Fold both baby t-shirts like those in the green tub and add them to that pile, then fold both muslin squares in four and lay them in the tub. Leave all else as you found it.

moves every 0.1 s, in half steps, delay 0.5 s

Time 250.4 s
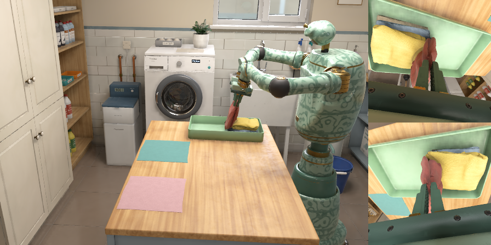C521 R580651726477596484597523497006e623593801 L578652698478596519403477502006e611602618

R502498500500500502500 L502498500500500500500
hold
R500500500500500500500 L500498500
R500500500
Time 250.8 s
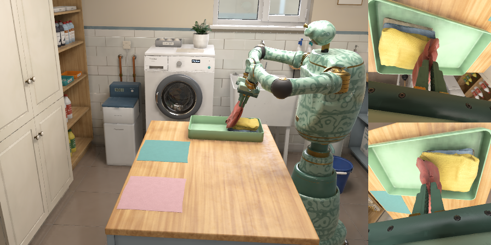C521 R585651726473595484596527497006e624592802 L582652698474595519404473502006e612602617

hold
hold
hold
hold
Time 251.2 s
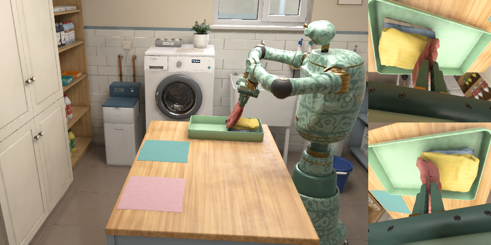C521 R585651726472595484596528497006e624592802 L583652698474594520404473502006e612601617

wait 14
R512502499500500502500 L512502499500500504500
R524508500500500506500 L522508499500500506500
R534514500501500510500 L534514498501500508500
R540518499501500510500 L542518499501500510500
R542522499501500510500 L542524499501500512500
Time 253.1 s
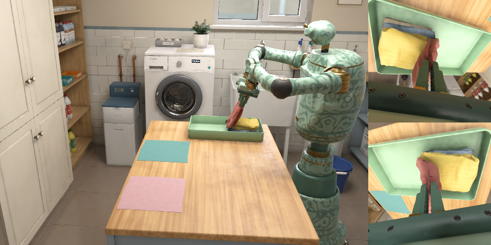C521 R585651726473595484596527497006e624592802 L583652698474594520404473502006e612601617

R540528499501500512500 L538528498501500512500
R536532498501500512500 L534532498501500510500
R534536498503500510500 L532536498499500510500
R530538498501500510500 L530538498499500510500
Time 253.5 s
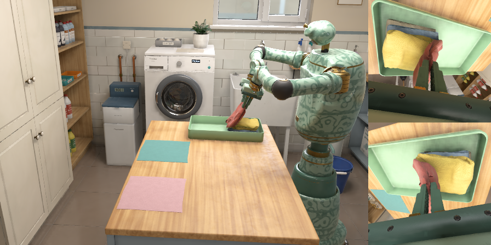C521 R592654725467593485594533498006e624593804 L589655698468593520406467502006e612603615

R526538498501500508500 L526538498501500510500
R526540498501500508500 L524540498501500508500
R522540499501500508500 L522542499501500508500
R516534499500500506500 L516536499
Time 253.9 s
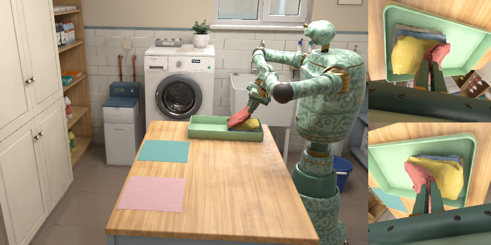C521 R600662725459590486591541498006e624597803 L597662697460590520409459502006e613608615

R510524499500500504500 L510524499500500504500
R506512500 L504512500
R502504500
hold
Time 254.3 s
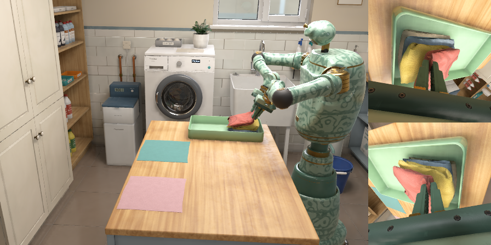C521 R605671725453587486588547498006e623604802 L602671697455587521412453501006e614615615

hold
hold
hold
hold
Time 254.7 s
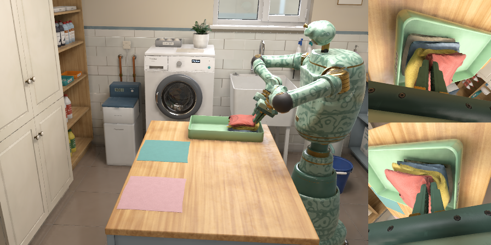C521 R606674725452587486587548498006e623608801 L604674697453586521412452501006e614618616

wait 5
R502500500500500500524 L502500500500500502524
L502502500500500500500
R504502500 L502502500
R504504500 L504502500
R504502500 L504504500
L504502500
R502500500
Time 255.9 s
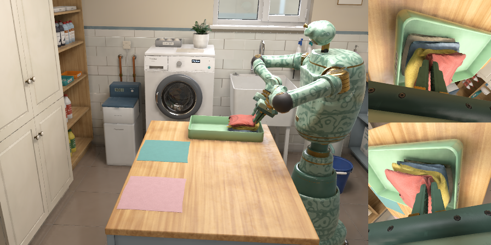C521 R606674725452587486588548498030e623608801 L604675697453586521413452501027e614618616

hold
hold
hold
R504486500 L504486500
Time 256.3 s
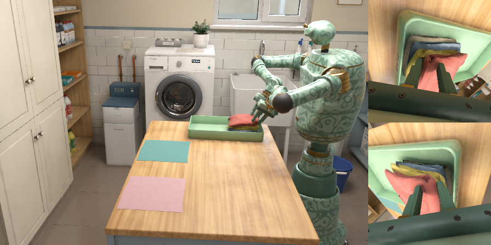C521 R607675725452587486588548498030e623608801 L604675697453586521412452501030e614619616

R510472499 L510472499
R514456501500500494500 L514456499500500496500
R514444499499500488500 L516444499499500488500
R510442499501500484500 L512440499497500482500
R504444502503502478500 L504442498497502478500
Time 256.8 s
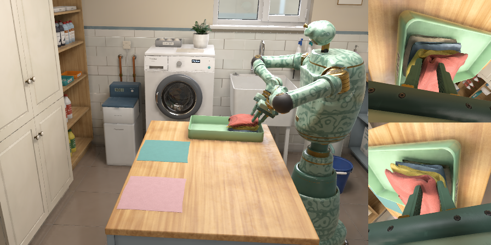C521 R607675725452587486588548498030e623607801 L604675697453586521412452501030e614618616

R497448508502504474500 L495448492492502476500
R489450515504504474500 L489450487490500475500
R480454525504504474500 L481452481490500473500
R472456534504504472500 L470454474490502473500
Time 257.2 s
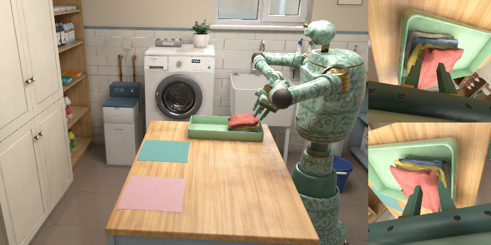C521 R610664724457589486590543498030e623598802 L607665697458589520410457501030e612608616

R465460540504504472500 L462458466490502473500
R459464545504502474500 L457462463490500475500
R463474541503502480500 L462470466493500478500
R472482532503502486500 L470480476495502484500
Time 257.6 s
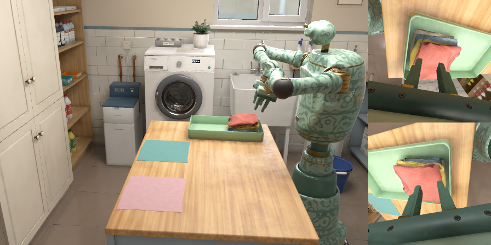C521 R608653727475596489597525497030e626588805 L605653694476596515403475504030e613597614

R485490517501502492500 L485490487
hold
hold
L500500500
